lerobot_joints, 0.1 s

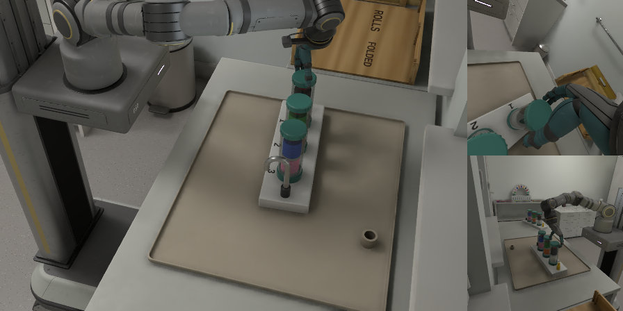R joints 27 71 74 64 139 -81 97, 537 115 182, 9 -19 -98, -39 90 -21, 69, tips 13 -2 105, 20 80 105, 6 79 105. Torso joints 575. Base. Camera 680 -951 969, -20 68 -70, 96 28 0
{"j1.pos": 27.2, "j2.pos": 70.7, "j3.pos": 73.9, "j4.pos": 64.5, "j5.pos": 139.0, "j6.pos": -80.6, "j7.pos": 96.8, "grip.pos": 85, "thumb_x.pos": 12.6, "thumb_y.pos": -1.6, "thumb_z.pos": 104.6, "index_x.pos": 20.1, "index_y.pos": 80.1, "index_z.pos": 105.3, "middle_x.pos": 5.6, "middle_y.pos": 79.5, "middle_z.pos": 105.3, "t1.pos": 574.5, "forward.pos": 0.0, "left.pos": 0.0, "turn_left.pos": 0.0}

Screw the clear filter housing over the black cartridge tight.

{"j1.pos": 16.6, "j2.pos": 75.4, "j3.pos": 73.6, "j4.pos": 49.6, "j5.pos": 134.2, "j6.pos": -97.9, "j7.pos": 65.2, "grip.pos": 74, "thumb_x.pos": 12.6, "thumb_y.pos": 3.2, "thumb_z.pos": 104.6, "index_x.pos": 20.1, "index_y.pos": 75.5, "index_z.pos": 105.3, "middle_x.pos": 5.6, "middle_y.pos": 74.8, "middle_z.pos": 105.3, "t1.pos": 574.5, "forward.pos": 0.0, "left.pos": -0.1, "turn_left.pos": 0.0}
